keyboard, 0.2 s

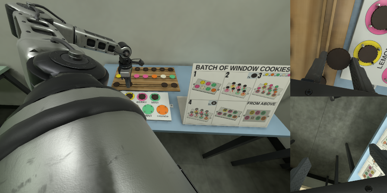R 306 99 -61, 0 100 0, -54 0 84, 110. L -103 436 478, 0 100 0, -4 0 -100, 43. Base. Head 57 50. Camera 500, 0 77 64, 100 0 0

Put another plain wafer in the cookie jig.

L> d28 r2 s36 x6
